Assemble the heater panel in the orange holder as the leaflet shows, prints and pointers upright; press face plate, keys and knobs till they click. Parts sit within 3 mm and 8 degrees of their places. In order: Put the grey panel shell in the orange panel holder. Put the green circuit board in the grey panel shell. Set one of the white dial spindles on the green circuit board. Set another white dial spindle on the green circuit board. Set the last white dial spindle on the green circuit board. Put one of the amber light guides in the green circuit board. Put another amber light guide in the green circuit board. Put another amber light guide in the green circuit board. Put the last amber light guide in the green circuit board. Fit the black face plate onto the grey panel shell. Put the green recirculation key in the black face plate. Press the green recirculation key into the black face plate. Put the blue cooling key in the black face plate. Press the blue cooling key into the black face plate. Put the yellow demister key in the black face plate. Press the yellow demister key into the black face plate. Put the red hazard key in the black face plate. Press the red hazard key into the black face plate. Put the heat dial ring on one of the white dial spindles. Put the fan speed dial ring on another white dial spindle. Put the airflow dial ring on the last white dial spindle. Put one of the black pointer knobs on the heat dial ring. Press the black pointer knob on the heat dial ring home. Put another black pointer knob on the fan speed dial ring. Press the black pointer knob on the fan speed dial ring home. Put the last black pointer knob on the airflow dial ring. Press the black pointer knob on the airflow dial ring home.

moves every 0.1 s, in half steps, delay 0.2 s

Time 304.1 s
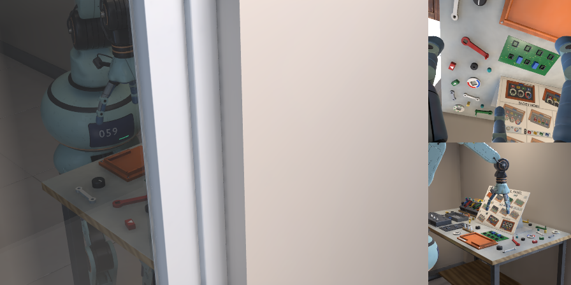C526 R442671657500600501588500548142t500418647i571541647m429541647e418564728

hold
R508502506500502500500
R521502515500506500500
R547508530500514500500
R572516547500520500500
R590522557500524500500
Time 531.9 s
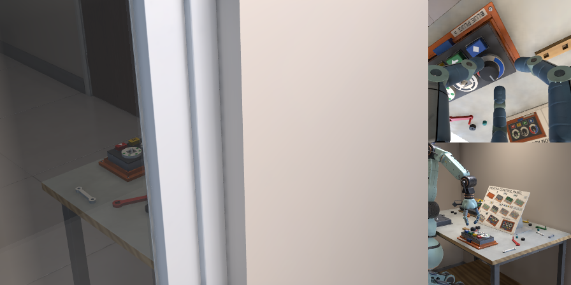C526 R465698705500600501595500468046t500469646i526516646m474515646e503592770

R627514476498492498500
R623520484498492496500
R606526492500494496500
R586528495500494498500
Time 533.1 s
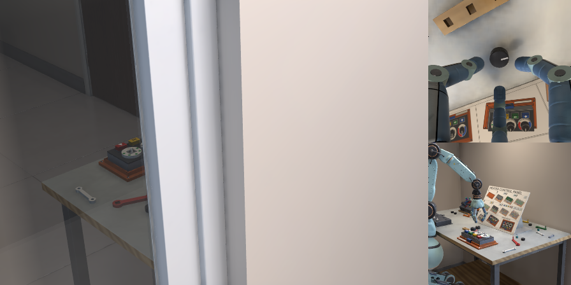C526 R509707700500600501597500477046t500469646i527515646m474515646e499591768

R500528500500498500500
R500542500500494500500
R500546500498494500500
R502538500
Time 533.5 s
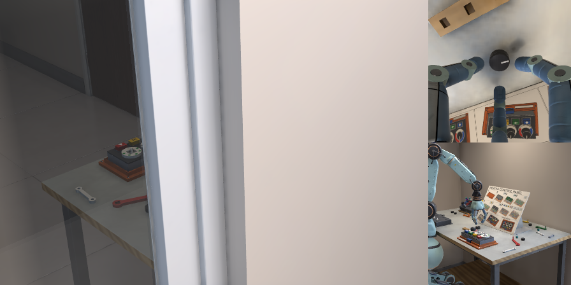C526 R509711699500600501598500478046t500469646i527515646m474515646e500592766

R502526502
R500514500
hold
hold
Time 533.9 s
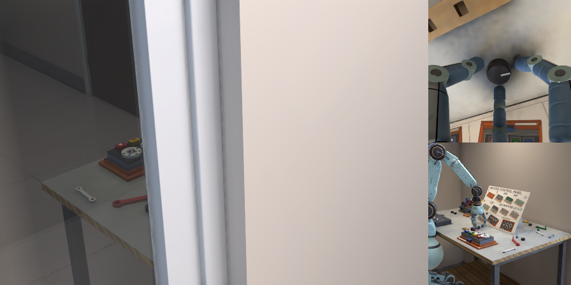C526 R509719700500600500598500480046t500469646i527515646m474515646e501593760

Rt500504500i496498500m504498500
hold
Rt500504500i496498500m504498500
Rt500504500i496498500m504498500
Rt500504500i496498500m504498500
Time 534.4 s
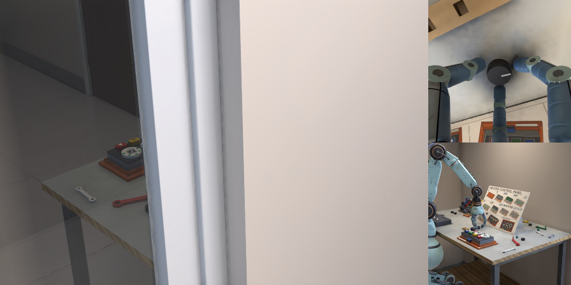C526 R509719700500600500598500480040t500472646i524514646m476514646e501593759

Rt500504500i496498500m504498500
Rt500504500i496498500m504497500
Rt500501499i498499499m502499499
Rt500504498i494496497m506496497
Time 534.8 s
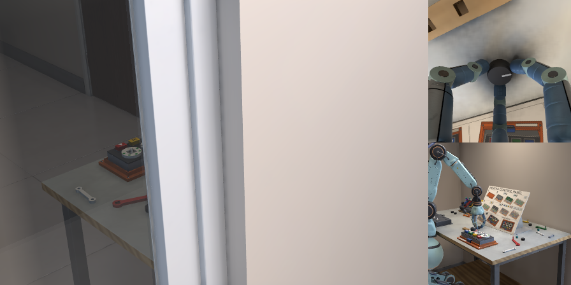C526 R509719700500600500598500480031t500476647i521512647m480512647e501593759

Rt500506497i492495496m508495496
hold
hold
R500482500
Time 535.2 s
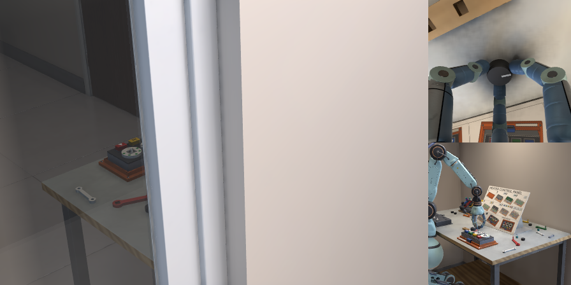C526 R509719700500600500598500480029t500477646i520511646m481511646e501593759

R498462500
R484438499500510500500
R464424497500524500500
R438432492502540500500
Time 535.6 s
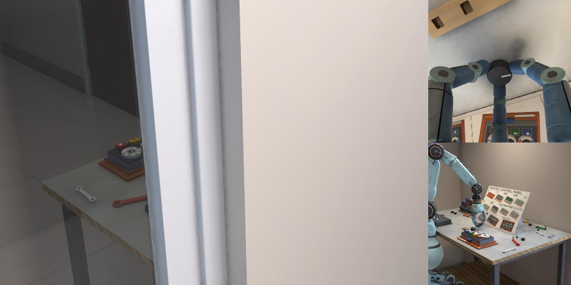C526 R508713699500600500598500480029t500477646i519511646m481511646e500592763

R420454489502552500500
R410472485502560502500
R408484487502562502500
R406490487502562502500
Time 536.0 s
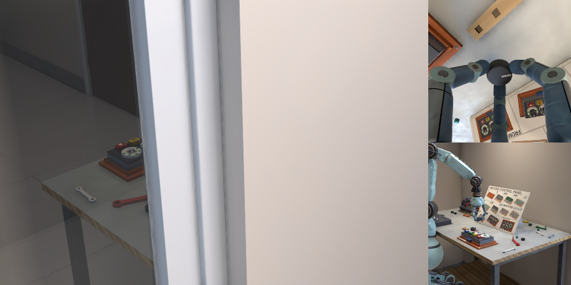C526 R494700697501600500586499449029t500477646i519511646m481511646e500591771

R404492487502562502500
R404492485502564502500
R406492487502564504500
R406492487500562504500
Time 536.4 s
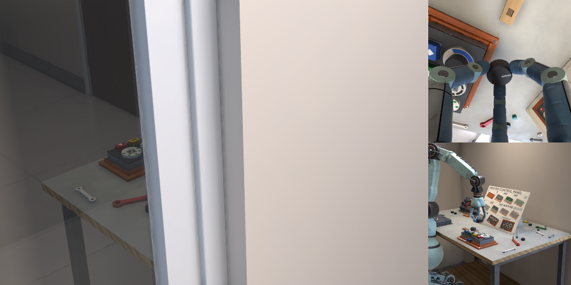C526 R474697694502600501554500416029t500477646i519511646m481511646e500592765

R410494487500560504500
R420506489502552502500
R440520492500540502500
R466526495500522502500
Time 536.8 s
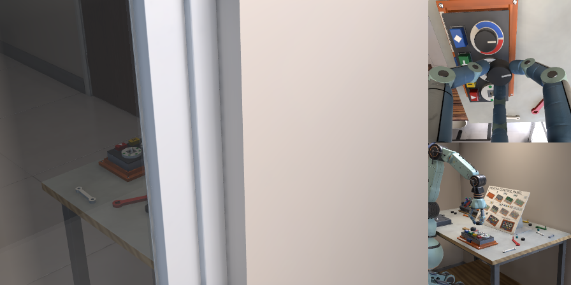C526 R454696691501600502510502401029t500477646i519511646m481511646e496593757

R488524500500508502500
R498516500
hold
hold
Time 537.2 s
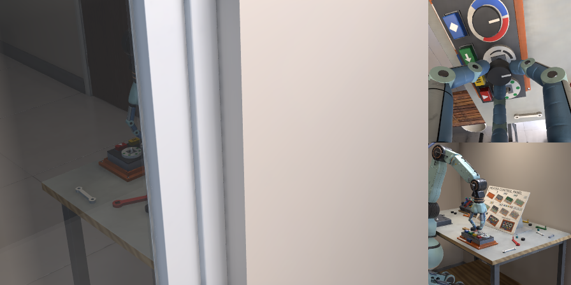C526 R448701690501600502496502400029t500477646i519511646m481511646e492595750

hold
R500510500
R498520500502500502500
R498522500
R500518500500500500500
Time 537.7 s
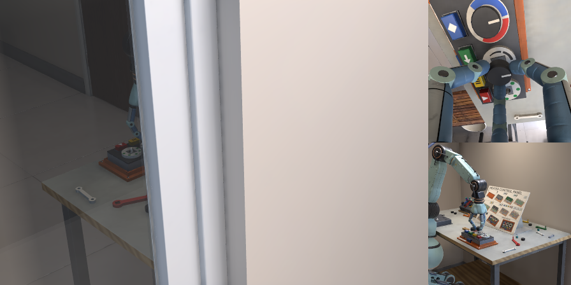C526 R448702690500600502496502400029t500477646i519511646m481511646e492595750

R500510500
hold
hold
Rt500504499i495496498m505497498
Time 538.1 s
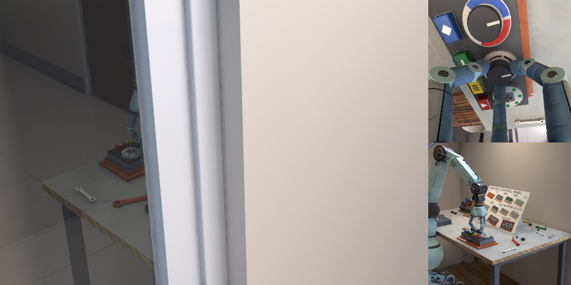C526 R447706690500600502496502400029t500477646i519511646m481511646e491595748

Rt500501499i498499499m502499499
Rt500499500i501501500m499501500
Rt500497500i503502500m497502500
Rt500497500
Rm498501500
R500496500i502501500m497501500
R502478500t500499500
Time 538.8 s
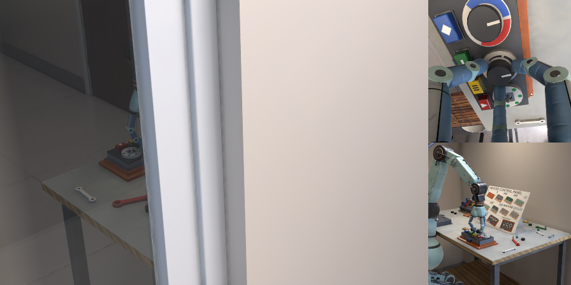C526 R447706690500600502496502400036t500473646i522513646m478513646e491595748

R498462502
R482470513498500500500
R467490523496500498500
R471504519
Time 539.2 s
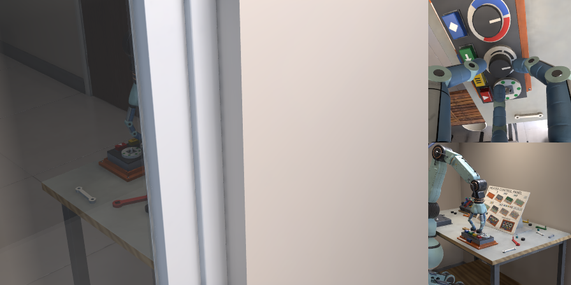C526 R447701690500600502496502400039t500472646i524514646m476514646e492595750

R484512511
R488522508500500500500m500501501
R486528508
R490522506i501501501
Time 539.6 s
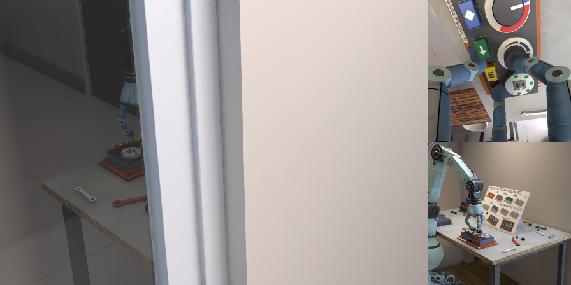C526 R442702694501600500496500400039t500472646i524514646m476514646e491594751

R496516504
R502504500i497500503
R508490496
R506490496i497500503
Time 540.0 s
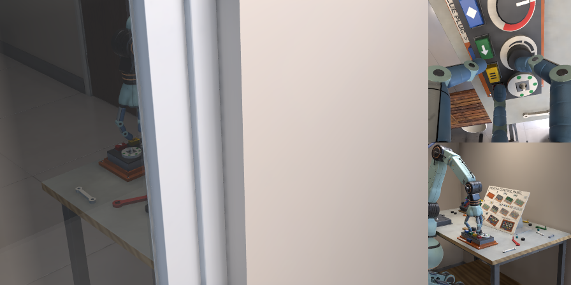C526 R441703694502600499496499400042t500472646i527515645m476515647e489595750

Ri499500501
Ri500499499
Rt500499501
R502496498t500497501i503501499m498501500
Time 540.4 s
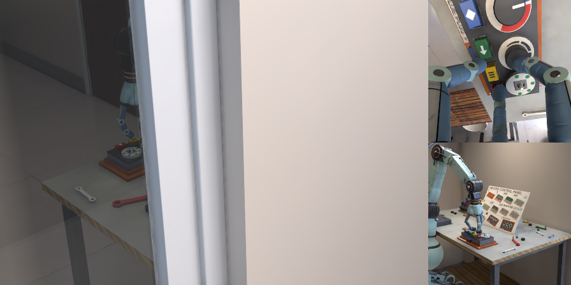C526 R441702694501600500496500400040t500472646i524514648m476515647e490594751

R502482500
R508466500t500498500
R544458498500494500500
R586456491500488500500
R611456484500484500500
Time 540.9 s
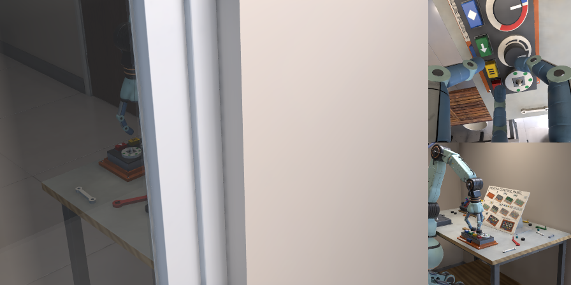C526 R442698694501600500496500400045t500469647i527515647m474515647e492594753

R617458476500484500500
R615454466500482498500
R609450460500480498500
R606444456500480498500
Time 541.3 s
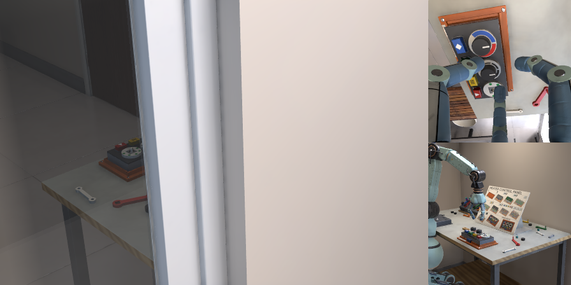C526 R464688691499600500507500400046t500469647i527515647m474516647e500592763

R604438452500480496500
R600434447500480496500
R598434445500480498500
R598434445500480498500
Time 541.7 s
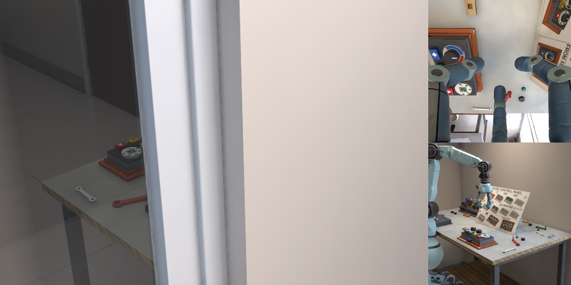C526 R488676682500600500522500402046t500469647i527515647m474516647e500592765

R598436445500480498500
R600438447500482498500
R604442450500482498500
R608446454498482498500
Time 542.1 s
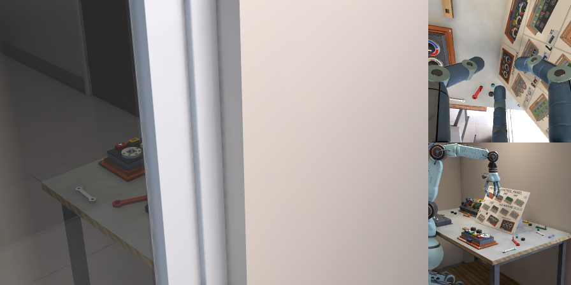C526 R509661670499600500536501407046t500469647i527515647m474516647e501594757

R614452458498484498500
R619460464500484498500
R625472470500486498500
R627492480500490498500
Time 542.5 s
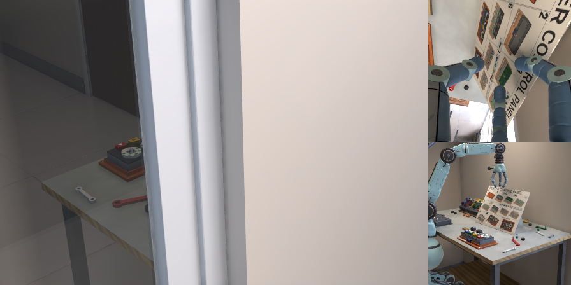C526 R533648661499600500548500412046t500469647i527515647m474516647e506599743

R628512489500490498500
R622540496500492498500
R612568502
R594592505500498498500
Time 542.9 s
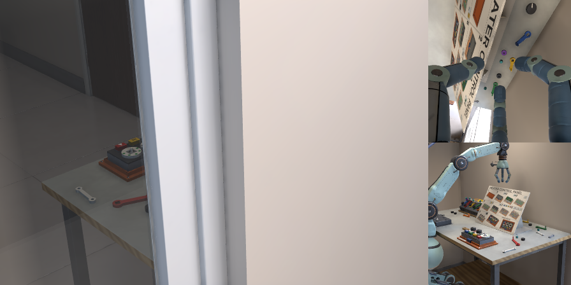C526 R560646657499600500556500417046t500469647i527515647m474516647e519612728

R574610505500498498500
R554620504500498498500
R540626503
R528630503
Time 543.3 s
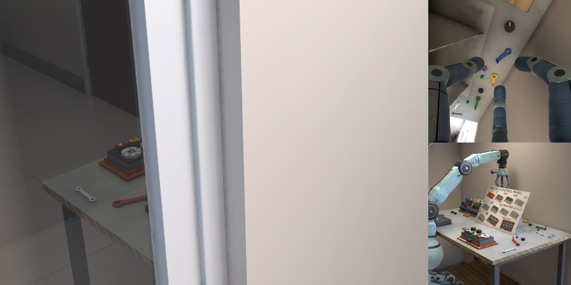C526 R581664658499600500558501418046t500469647i527515647m474516647e529619726

R518628503
R510614500
R506592500
R502562500
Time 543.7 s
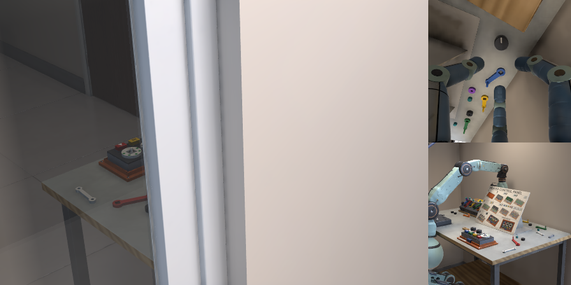C526 R588692659499600500558501419046t500469647i527515647m474516647e532621726

R500536500
R500518500
hold
hold
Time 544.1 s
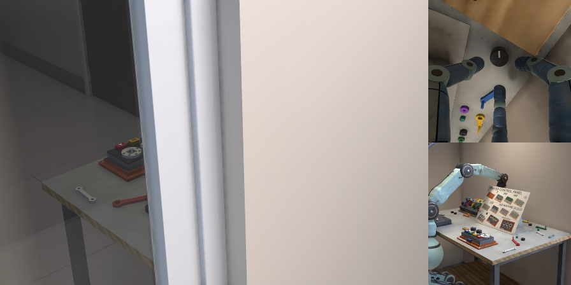C526 R588707660500600500558500419046t500469647i527515647m474516647e534624724

hold
R500512498500498500500
R500528498500496500500
R498540500500494500500
